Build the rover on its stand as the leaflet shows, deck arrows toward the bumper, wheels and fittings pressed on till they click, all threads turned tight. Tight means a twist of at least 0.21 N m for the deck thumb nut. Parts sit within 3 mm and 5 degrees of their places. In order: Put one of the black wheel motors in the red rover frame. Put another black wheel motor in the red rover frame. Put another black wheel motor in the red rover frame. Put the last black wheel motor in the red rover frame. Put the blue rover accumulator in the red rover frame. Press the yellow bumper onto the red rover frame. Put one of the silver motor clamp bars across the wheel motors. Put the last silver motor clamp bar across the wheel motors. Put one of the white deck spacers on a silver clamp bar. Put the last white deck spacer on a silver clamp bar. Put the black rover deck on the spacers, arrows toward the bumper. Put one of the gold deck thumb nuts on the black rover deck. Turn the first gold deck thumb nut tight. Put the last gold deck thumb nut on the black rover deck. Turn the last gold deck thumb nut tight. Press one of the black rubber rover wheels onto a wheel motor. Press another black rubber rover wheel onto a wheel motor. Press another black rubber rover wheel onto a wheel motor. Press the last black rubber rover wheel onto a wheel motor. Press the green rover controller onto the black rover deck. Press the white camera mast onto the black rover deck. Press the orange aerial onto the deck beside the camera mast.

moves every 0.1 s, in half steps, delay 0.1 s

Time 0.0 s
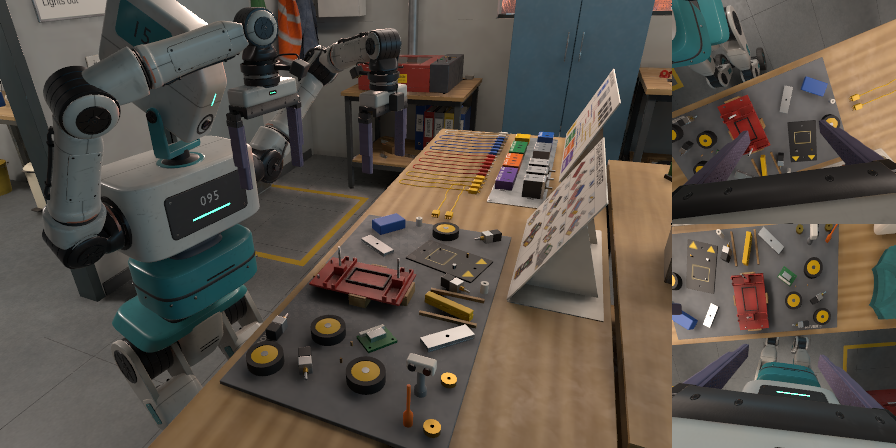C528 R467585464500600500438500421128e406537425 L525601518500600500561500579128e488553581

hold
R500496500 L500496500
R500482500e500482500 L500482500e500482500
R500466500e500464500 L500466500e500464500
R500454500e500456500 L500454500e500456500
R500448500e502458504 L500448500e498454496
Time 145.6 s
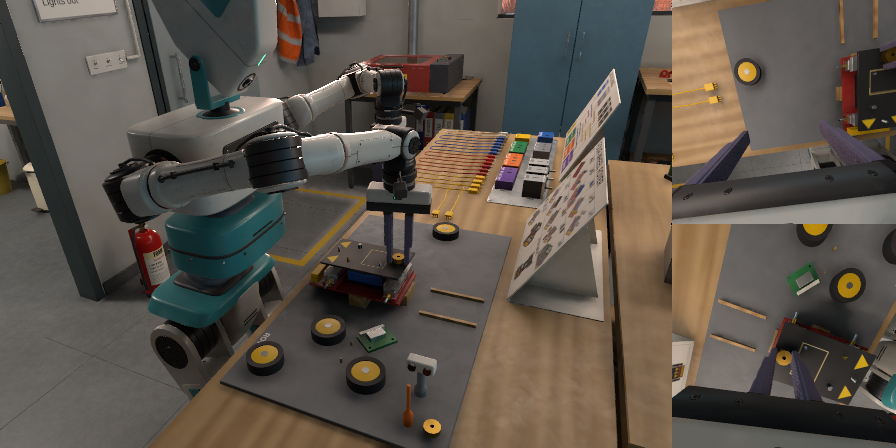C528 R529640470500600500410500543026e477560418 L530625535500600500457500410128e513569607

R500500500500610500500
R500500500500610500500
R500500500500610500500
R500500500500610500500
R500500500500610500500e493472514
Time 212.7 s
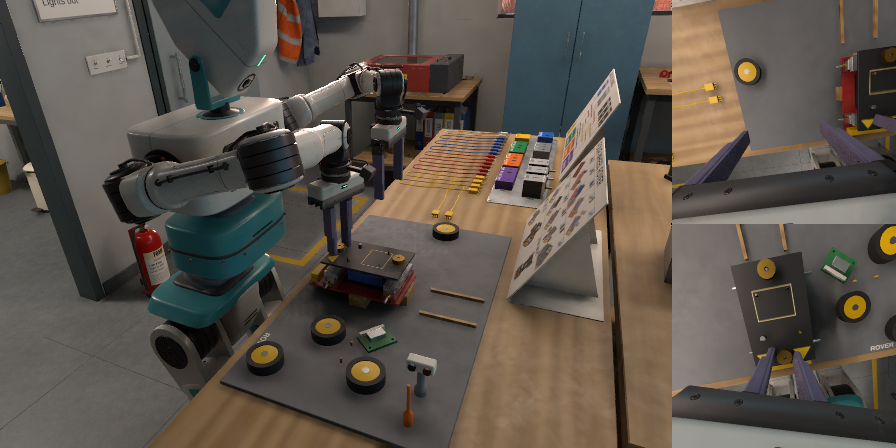C528 R497640485500600500444500417034e476561414 L530625535500600500457500410128e513569607

R500500500500398500500
R500500500500396500500
R500500500500396500500
R500500500500398500500
R500500500500404500500
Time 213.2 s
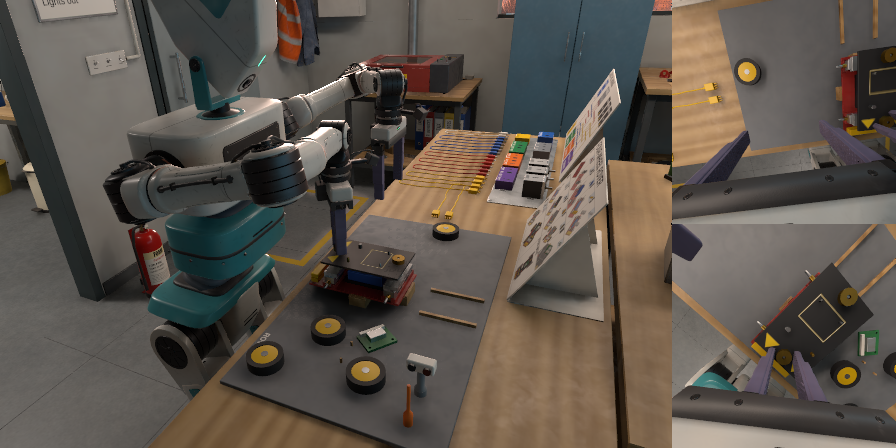C528 R497640486500600500537500407034e477566413 L530625535500600500457500410128e513569607

R500500500500440500500
hold
R500500500500498500500
R500500500500500500482
hold
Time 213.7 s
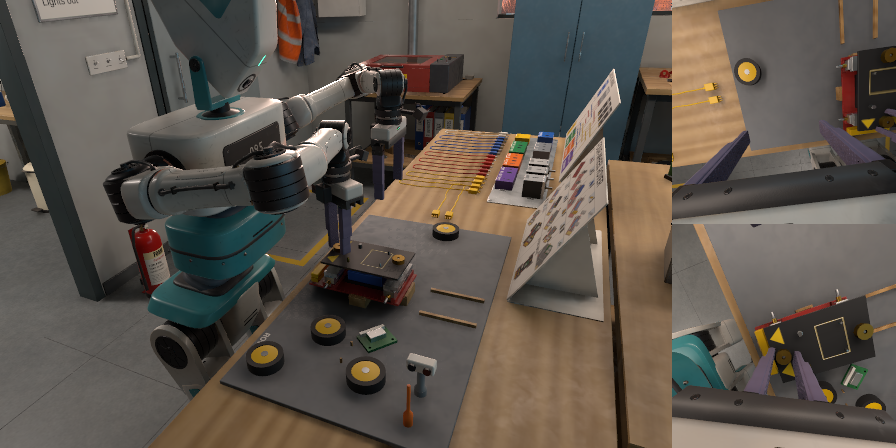C528 R497640486500600500560500420034e477567413 L530625535500600500457500410128e513569607

hold
hold
R500500500500508500500
R500500500500542500500e498488501
R500500500500578500500
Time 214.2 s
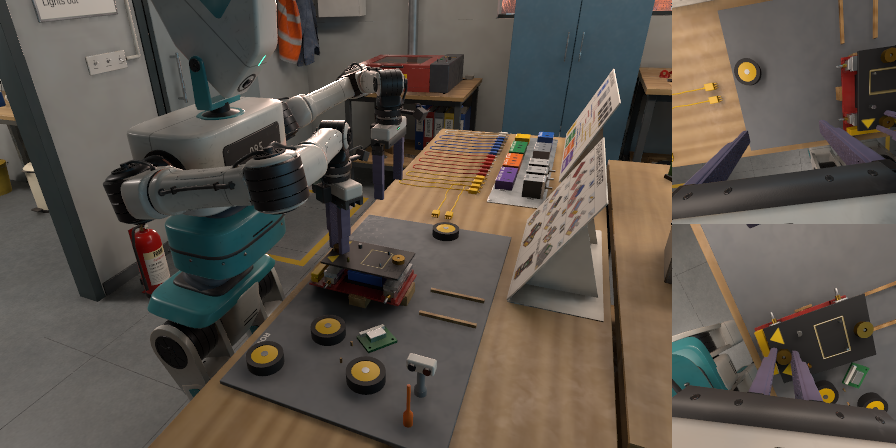C528 R497640486500600500549500413026e477566413 L530625535500600500457500410128e513569607

R500500500500596500500
R500500500500600500500
R500500500498600501500e496478506
R500500500498598501500
R500500500500598500500
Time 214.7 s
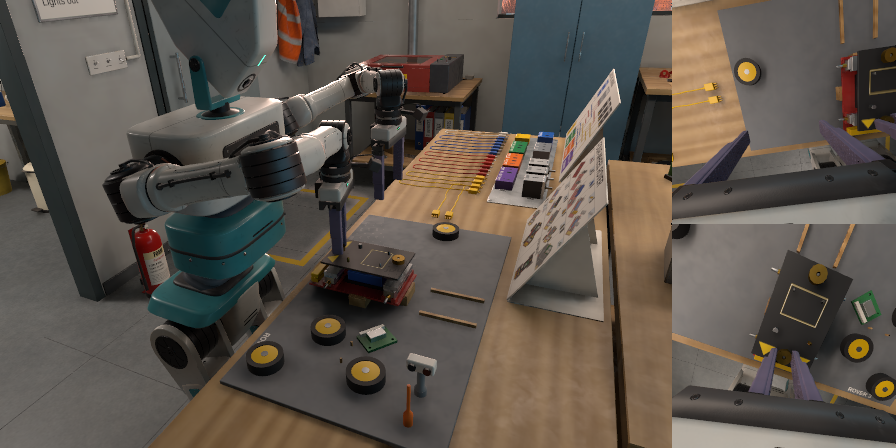C528 R497640485499600500460500408026e476561414 L530625535500600500457500410128e513569607

R500500500500600500500
R500500500498600501500
R501500502498598501500e496476511
R501500502500598500500
R501500502500600500500
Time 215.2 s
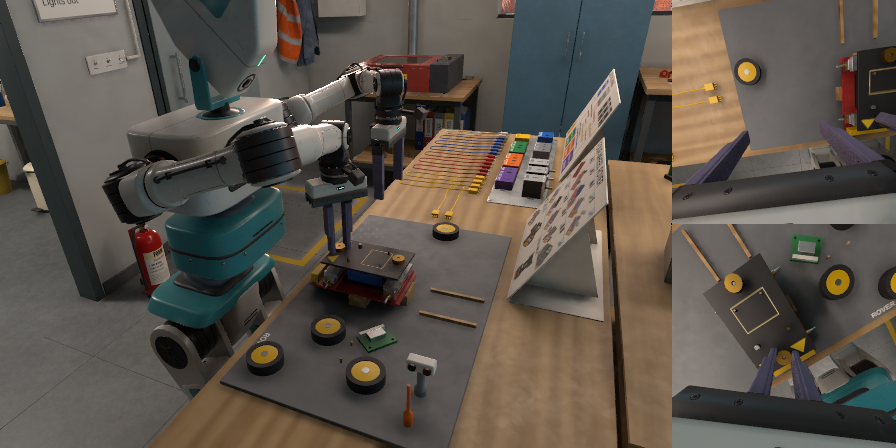C528 R496640485500600500402500478026e474556415 L530625535500600500457500410128e513569607

R501500502500600500500
R501500502500600500500e493472514
R501500502498600501500
R501500502498598501500
R501500502500598500500
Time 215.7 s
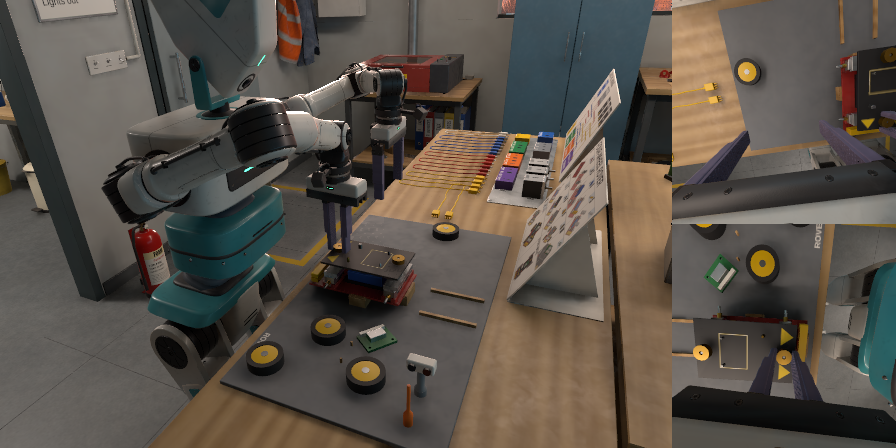C528 R497640486499600500425500566026e473549419 L530625535500600500457500410128e513569607

R500500500499596498500
R500500500499580498500e489472514
R500500500500560500500
R500500500500552500500
R500500500500548500500
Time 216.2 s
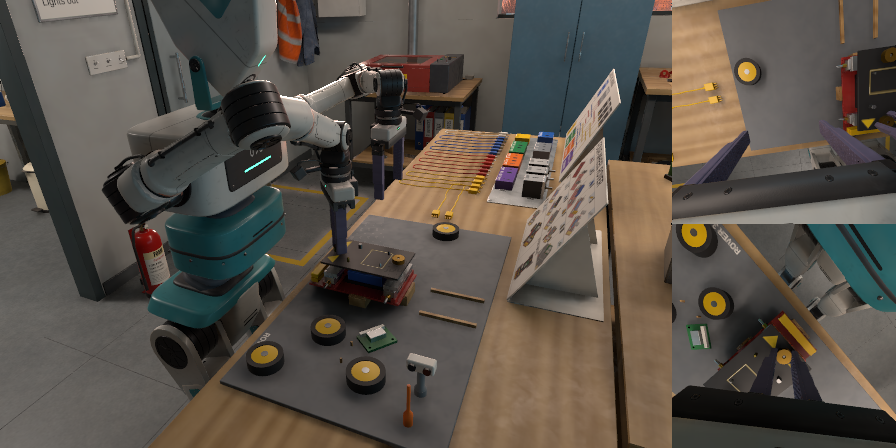C528 R497640486500600500485500599025e470544421 L530625535500600500457500410128e513569607

R500500500500536500500
R500500500500524500500
R500500500500518500500
R500500500500518500500
R500500500500518500500
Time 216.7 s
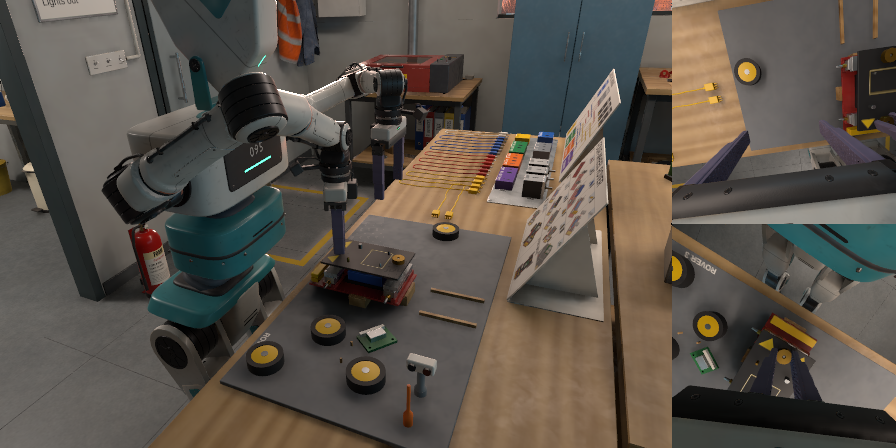C528 R497640485500600500509500600025e470542423 L530625535500600500457500410128e513569607

R500500500500520500500
R500500500500532500500
R500500500500544500500
R500498500500550500500
R500498500500548500500
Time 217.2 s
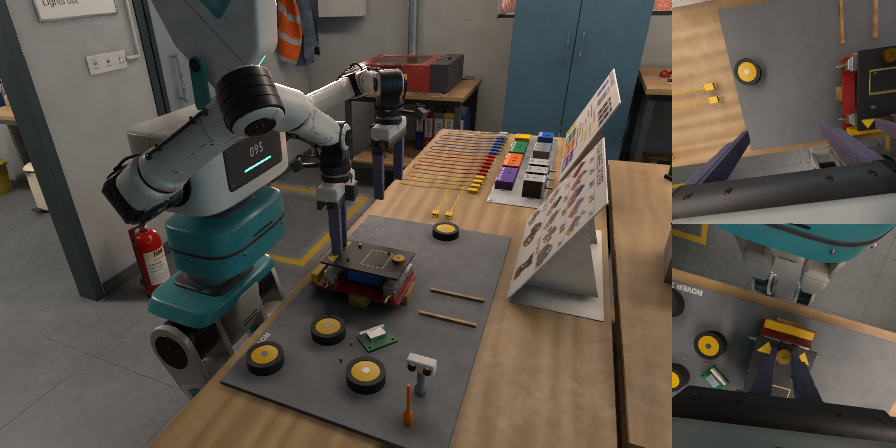C528 R497640485500600500540500592025e468539425 L530625535500600500457500410128e513569607

R500498500500538500500
R500498500500526500500
R500498500500520500500
R500498500500518500500
R500500500500500500500
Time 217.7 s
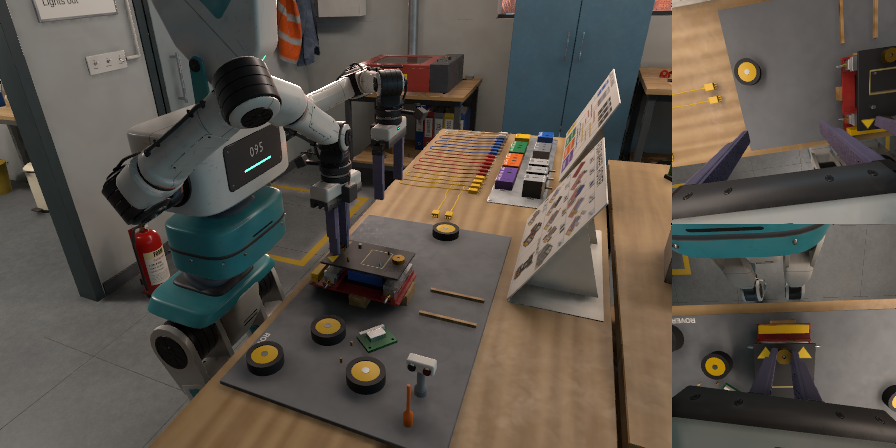C528 R497640485500600500560500580025e467537426 L530625535500600500457500410128e513569607

hold
hold
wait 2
R500500500500500500500
R500500500500514500500
R500500500500532500500
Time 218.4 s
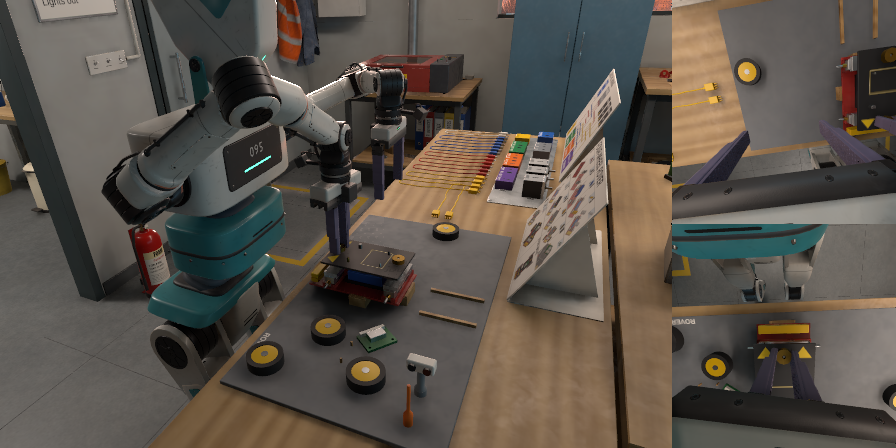C528 R497640485500600500559500580025e467537426 L530625535500600500457500410128e513569607

R500500500500542500500
R500500500500540500500
R500500500500526500500
hold
hold
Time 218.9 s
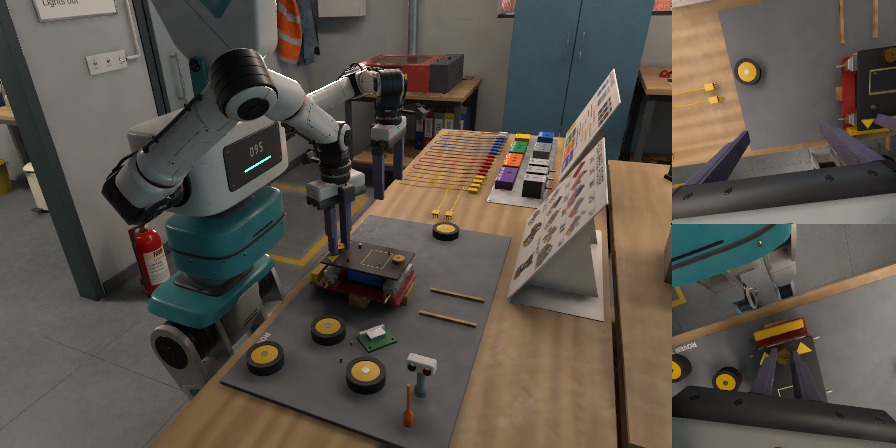C528 R497640485500600501578500562025e466534428 L530625535500600500457500410128e513569607

R500500500500504500515
hold
hold
hold
hold
hold
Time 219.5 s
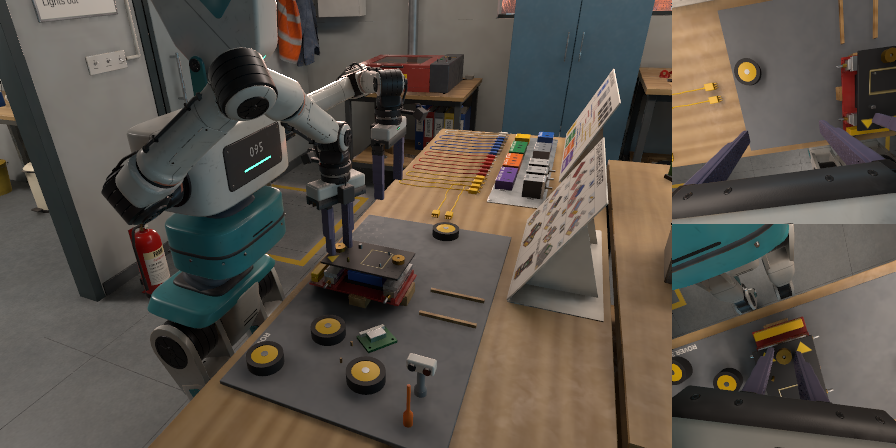C528 R497640485500600501579500561040e466534428 L530625535500600500457500410128e513569607

hold
hold
R500474496501494502500 L504504500499486503466
R500452487502484504540 L510508502501470506500
R503460470503466505540 L514512502500456509500
R503484454504450509540 L519516502499446512500
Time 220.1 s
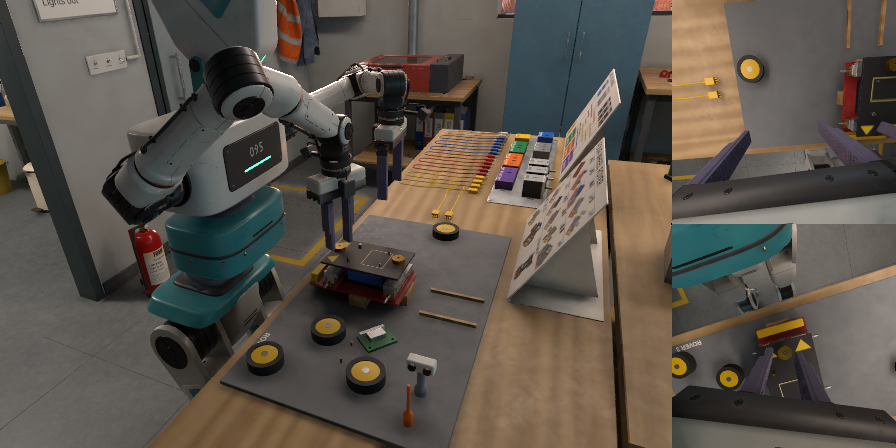C528 R497634483498600501574500568040e464534422 L531626535497600500471499404102e514570607

R503498445506442513540 L521518501499442512500
R504502443504440513540 L521516501499440512500
R505504445504438513524 L521516501499440512500
R505504445504438513500 L522516500496440511500e495504504
R504504443503438512500 L524516500496440511500e492506511
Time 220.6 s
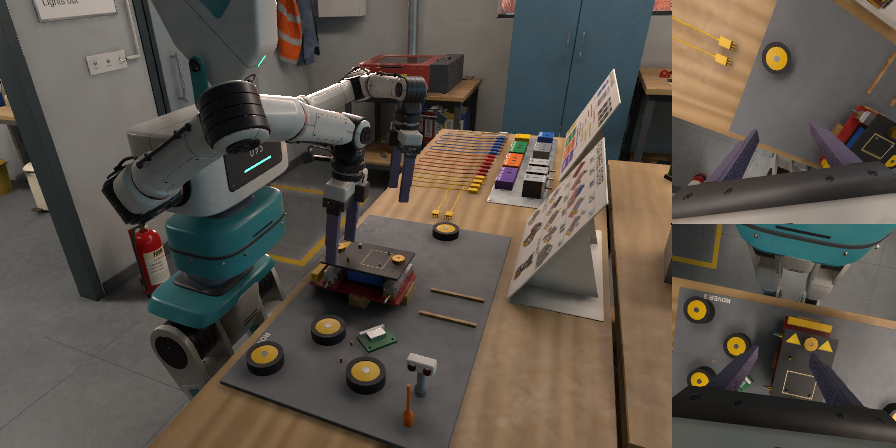C528 R498633469485599502526502596094e465546409 L537630536487599493527497404094e513572608

R503502441502438513500 L522514500495440509500e490508511
R505502440499438512500 L522516500494440510500e485508516
R505504440497438512500 L524516500493438508500
R505502440494440512500 L526516499493438508500
R506502439493440512500 L528516498490440507500
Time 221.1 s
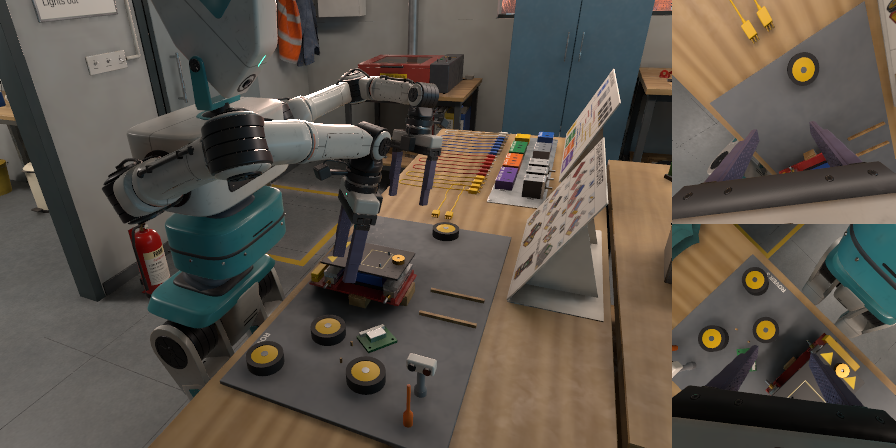C528 R499634452476596490468502595094e466552405 L543635536486597479576497436094e510575612

R507502437493438512500 L528516498489440505500
R507502437492438511500e499500498 L529516500488440503500
R508502438491440509500e496496497 L529514500488440503500
R510502438491440509500e493496495 L529514500490440503500
R512502437488438508500e490498487 L529516500489440501500
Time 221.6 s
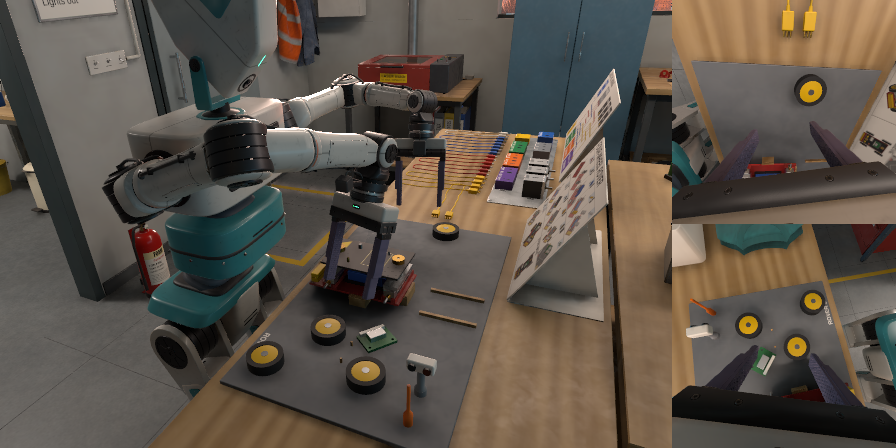C528 R501635435478592469421502562094e466552403 L551639536498593464599498488094e503579617

R513502439487438506500e486494485 L531516501488440499500
R514502440487440504500 L532516502488438497500
R515502439487440502500 L531516505489438496500
R515506439487440502500 L531514505488440494500
R514512442487440502500 L533514504490440494500
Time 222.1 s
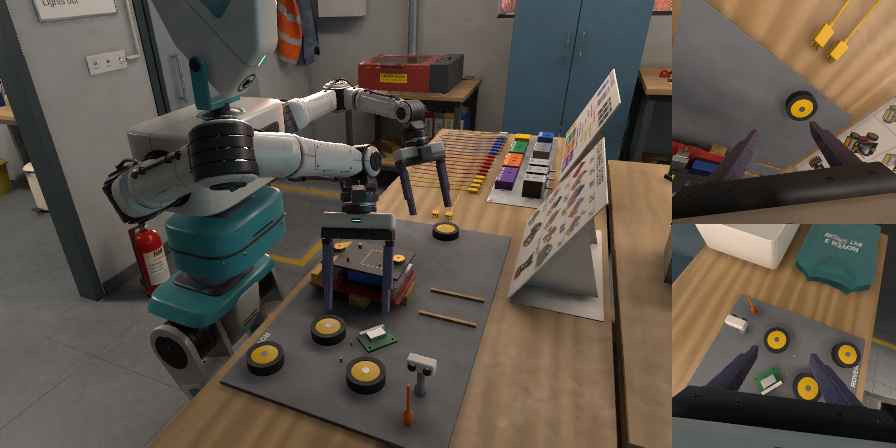C528 R505635418498587451400503508094e460551396 L560644536523589460589497545094e496583622

R515528448487444502500 L534514506490438494500
R514544456487452502500 L532516507490440494500
R509558472492468502500 L528520509490444494500
R505562487496484500500 L526526508490450494500
R500552496 L516530506494466496500
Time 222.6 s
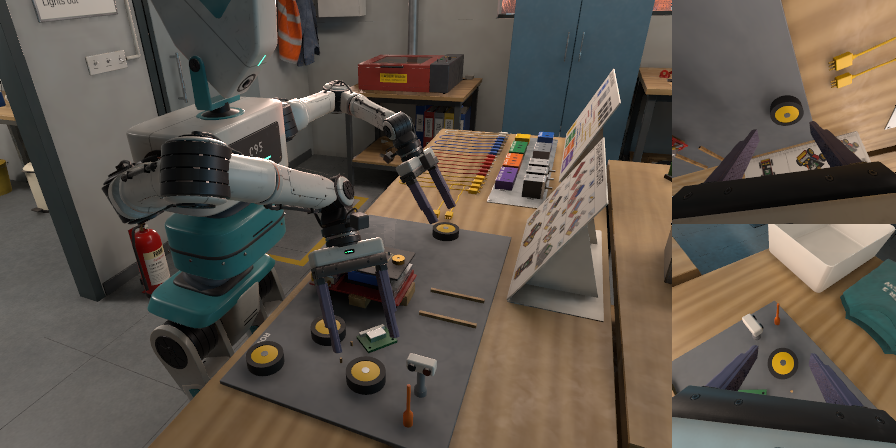C528 R509646406520582446406500466094e456557390 L568648538548583472552499585094e498583621

R500536500 L508528503497484499500
R500518500 L503518501
hold
hold
hold
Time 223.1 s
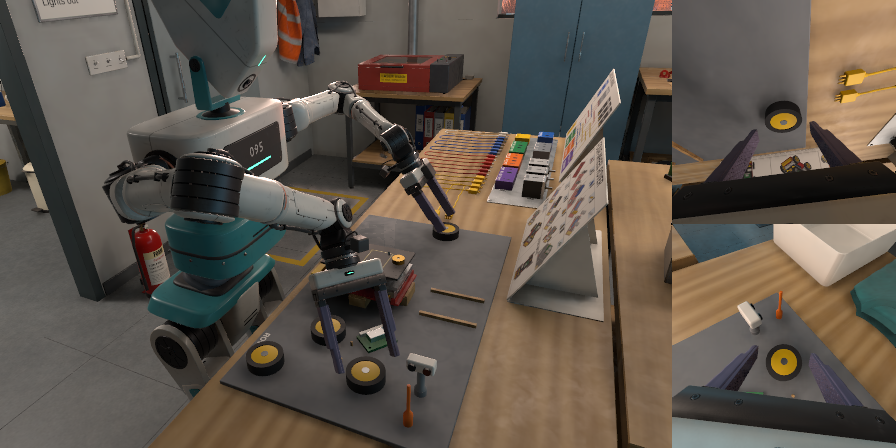C528 R509653406520582446406500465094e458560390 L570653539552582476542500591094e500583620

hold
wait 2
R498516501e503500501 L501516502
R497532499503500501500 L503530501
R497536499 L503534501
R498530501 L502528499
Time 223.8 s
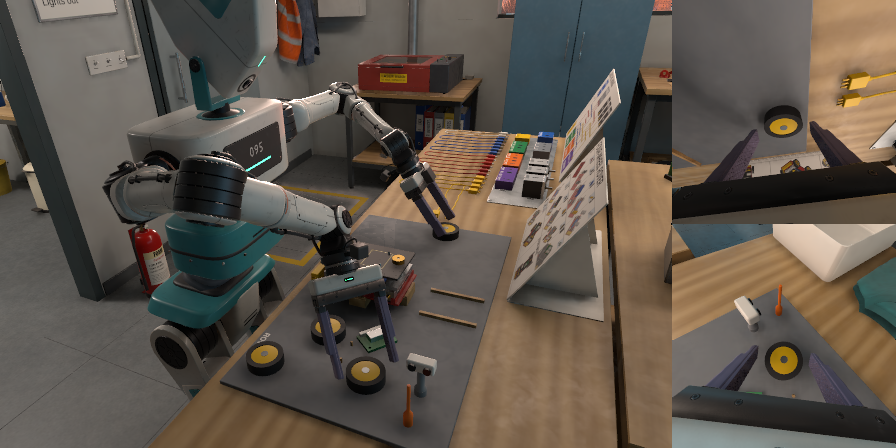C528 R508658406520582447406500465094e459562390 L570658539552582476542500591094e501584619

R498520501 L501518502
R498510501 L501510502
R498504501 L500506500
hold
hold
